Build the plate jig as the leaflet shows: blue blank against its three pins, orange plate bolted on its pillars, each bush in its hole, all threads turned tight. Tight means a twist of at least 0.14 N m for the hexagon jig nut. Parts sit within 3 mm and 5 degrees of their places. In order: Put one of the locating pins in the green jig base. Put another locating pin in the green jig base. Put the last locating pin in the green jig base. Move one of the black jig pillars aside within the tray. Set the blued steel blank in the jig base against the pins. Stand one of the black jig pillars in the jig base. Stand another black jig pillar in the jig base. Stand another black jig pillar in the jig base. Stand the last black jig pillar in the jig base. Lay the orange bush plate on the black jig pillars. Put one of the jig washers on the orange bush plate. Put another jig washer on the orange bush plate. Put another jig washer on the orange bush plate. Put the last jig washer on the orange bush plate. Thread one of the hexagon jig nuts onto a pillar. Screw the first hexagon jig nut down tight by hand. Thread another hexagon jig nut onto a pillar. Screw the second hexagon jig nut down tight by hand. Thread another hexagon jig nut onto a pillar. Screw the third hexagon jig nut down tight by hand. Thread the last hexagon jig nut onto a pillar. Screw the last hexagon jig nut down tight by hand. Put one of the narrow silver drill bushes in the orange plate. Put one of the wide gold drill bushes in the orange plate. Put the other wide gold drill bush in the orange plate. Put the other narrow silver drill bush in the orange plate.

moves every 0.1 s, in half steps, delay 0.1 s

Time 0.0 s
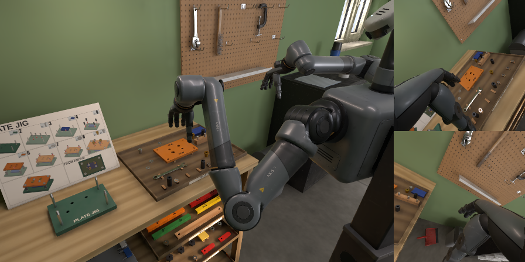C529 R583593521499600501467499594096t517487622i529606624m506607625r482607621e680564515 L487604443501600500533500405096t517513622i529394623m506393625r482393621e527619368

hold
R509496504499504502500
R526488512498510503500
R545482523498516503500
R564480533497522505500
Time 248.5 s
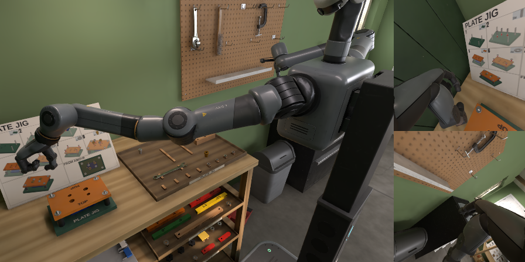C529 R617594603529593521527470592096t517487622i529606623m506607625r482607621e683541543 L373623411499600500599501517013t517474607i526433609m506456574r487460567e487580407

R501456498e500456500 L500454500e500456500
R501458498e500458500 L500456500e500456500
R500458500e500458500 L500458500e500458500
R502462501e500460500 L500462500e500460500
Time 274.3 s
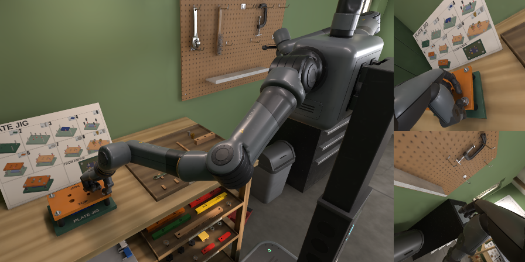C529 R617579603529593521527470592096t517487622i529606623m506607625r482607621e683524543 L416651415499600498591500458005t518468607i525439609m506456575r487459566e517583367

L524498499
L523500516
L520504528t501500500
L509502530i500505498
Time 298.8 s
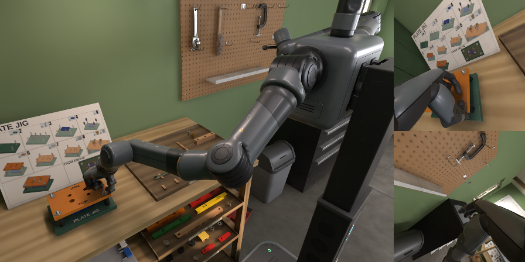C529 R618579603529593521527471592096t517487622i529606623m506607625r482607621e683524543 L416651417499600498591500458008t520472609i525439609m506456575r487459566e516584368

L510504478
L520500492
L523498508t501500500
L522498524
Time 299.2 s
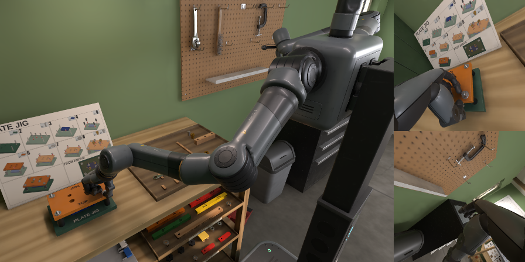C529 R617579603529593522527470592096t517487622i529606623m506607625r482607621e683524543 L418651412499600498591500459006t517469608i525436610m506456575r487459566e519582365

L515502532i500504498
R503502502 L502502530i500505498
L487500520
R497498498 L477500502i500501500
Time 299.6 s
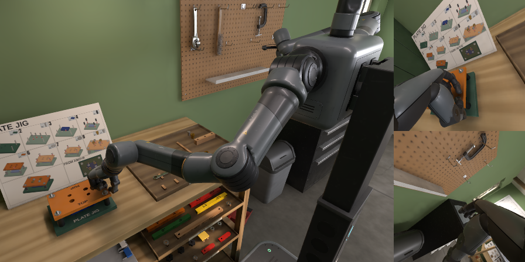C529 R618579603529593521527471592096t517487622i529606623m506607625r482607621e683524543 L420651419499600498591500458005t518469608i525439609m506456575r487459566e519584366

R497498498 L476500489i500499500
L483500479
L490500472t498498499
L497500464t496497499
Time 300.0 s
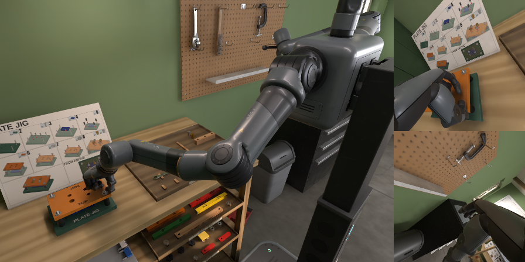C529 R618579603529593521527471592096t517487622i529606623m506607625r482607621e683524543 L416651417499600498591500458008t520471609i525439609m506456575r487459566e516584368

L510502478
L519500493
L523500508
L523500523
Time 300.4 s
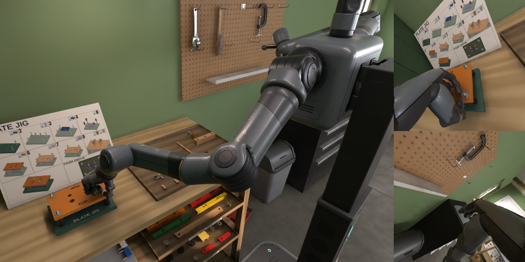C529 R617579603529593522527470592096t517487622i529606623m506607625r482607621e683524543 L418652413499600499591500458005t517469608i525438609m506456575r487459566e519583365

L512500529
L498502528
L484500516
L476500503
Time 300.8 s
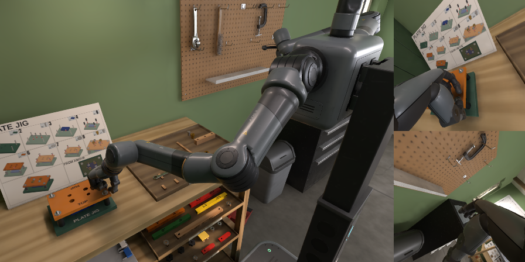C529 R617579603529593521527470592096t517487622i529606623m506607625r482607621e683524543 L420651419499600498591500458005t517469608i525438609m506456575r487459566e519584366

L477498492
L483500479
L488500471e497486491
L496500466t496497499
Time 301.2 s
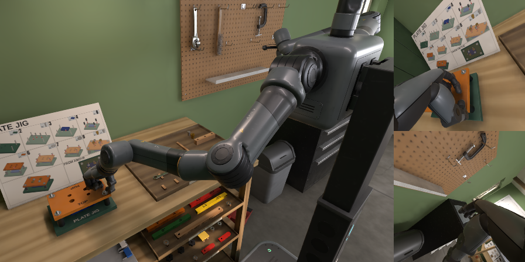C529 R618579603529593521527471592096t517487622i529606623m506607625r482607621e683524543 L416651417499600499591500458008t520472609i525438609m506456575r487459566e517584368

L510504478
L520502492
L524498507
L523498523
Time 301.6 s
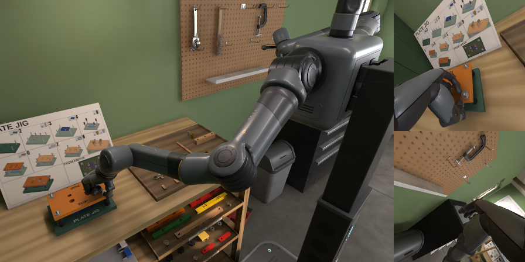C529 R617579603529593522527470592096t517487622i529606623m506607625r482607621e683524543 L418652412499600498591500458006t517468608i525436610m506456575r487459566e518582365

L517500533i500504498
R503502502 L502500530i500505498
L487500520
L476502503
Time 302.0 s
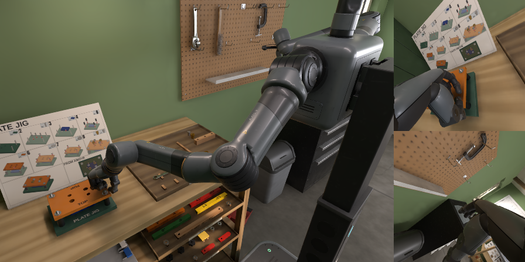C529 R618579603529593521527471592096t517487622i529606623m506607625r482607621e683524543 L420651419499600498591500458005t517468608i525439609m506456575r487459566e519584365

R497498498 L476502489i500499500
L481500478
L488498471
L494500465
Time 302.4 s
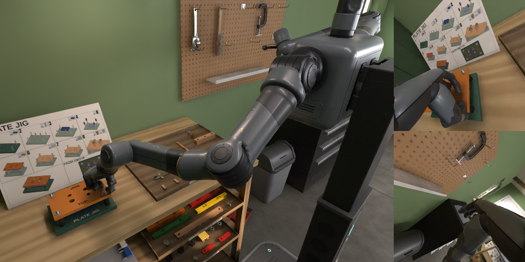C529 R618579603529593521527471592096t517487622i529606623m506607625r482607621e683524543 L416651417499600499591500458008t521471609i525438609m506456575r487459566e516583368

L503502473
hold
L503498499
hold
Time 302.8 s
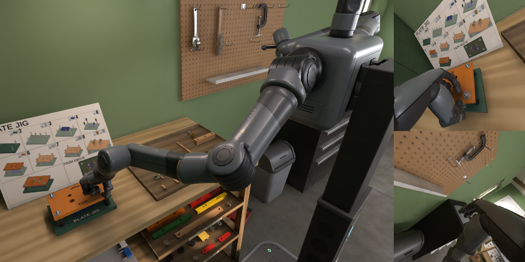C529 R617579602529593522527470592096t517487622i529606623m506607625r482607621e683524543 L416652412499600499591500458005t517468608i525438609m506456575r487459566e518582365

hold
R500500500
L501502498
L510500499
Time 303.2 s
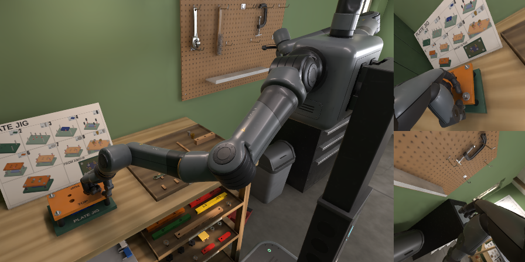C529 R617579603529593521527470592096t517487622i529606623m506607625r482607621e683524543 L416651413499600498591500458005t517468608i525438609m506456575r487459566e517582365

L520500506
L522500517
L517500526
L504500527i500502500
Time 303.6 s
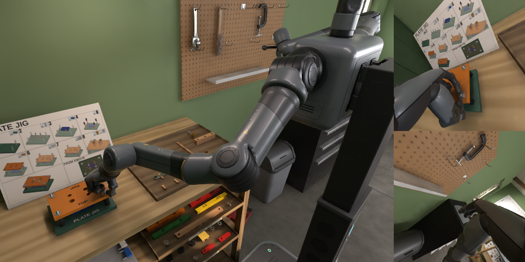C529 R617579603529593521527470592096t517487622i529606623m506607625r482607621e683524543 L420651415499600499591500458006t517468608i525437609m506456575r487459566e519583364

L490500522
L481500511
L477500499
L479500484
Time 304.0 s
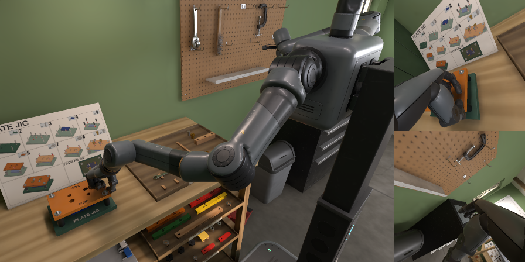C529 R617579603529593521527470592096t517487622i529606623m506607625r482607621e683524543 L418651419499600498591500458005t517468608i525439609m506456575r487459566e518584367

L484498473
L492500466
L501500469
L514502486
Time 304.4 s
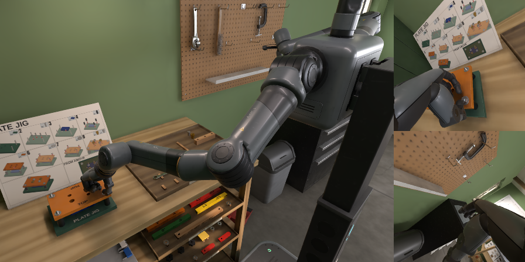C529 R618579603529593521527471592096t517487622i529606623m506607625r482607621e683524543 L416651414499600498591500458005t517469608i525439609m506456575r487459566e516583367

L523500501
L525498517
L522500529
L509502530i500504498
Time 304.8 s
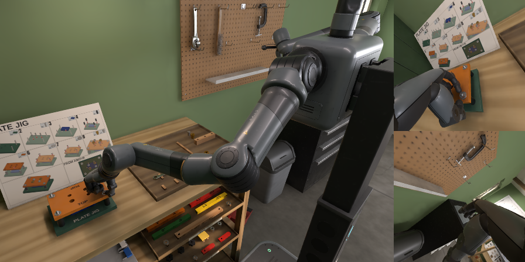C529 R617579603529593522527470592096t517487622i529606623m506607625r482607621e682524543 L419651415499600499591500459006t517468608i525436610m506456575r487459566e520583364

L492502526
L481502511
L474500495
L478498483
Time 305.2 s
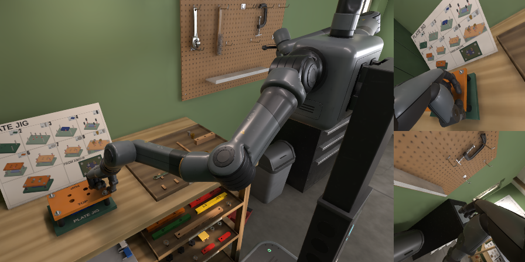C529 R617579603529593521527470592096t517487622i529606623m506607625r482607621e683524543 L418652419499600498591500458005t517468608i525439609m506456575r487459566e518584367

L485498476
L492500468
L501500467
R493498496 L515502481
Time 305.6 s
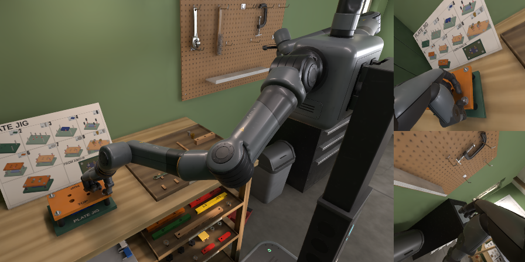C529 R618579603529593521527471592096t517487622i529606623m506607625r482607621e683524543 L416651414499600498591500458005t517469608i525439609m506456575r487459566e516583367

R500500500 L523500498
L524498518
R505502503 L517498528
L503500521
